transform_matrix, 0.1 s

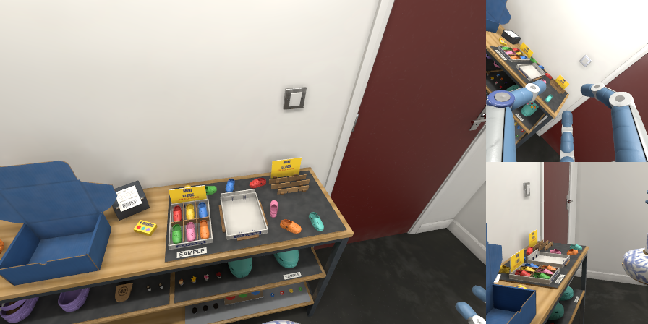R 135 -267 356, 94 34 -7, 35 -92 20, 56, tips 0 -44 147, 28 16 147, -28 16 147. Base. Head -8 38. Camera 24 139 757, 78 -11 -62, -14 -99 0
matrix: -0.005 0.347 0.938 0.135 0.212 -0.916 0.340 -0.267 0.977 0.201 -0.069 0.356; gripper: 0.056; thumb: 0.000 -0.044 0.147; index: 0.028 0.016 0.147; middle: -0.028 0.016 0.147
base: 0.000 0.000 0.000
head: -0.141 0.670

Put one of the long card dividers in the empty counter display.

gripper: 0.034; thumb: 0.000 -0.032 0.147; index: 0.017 0.010 0.147; middle: -0.017 0.010 0.147
base: 0.038 0.005 0.011
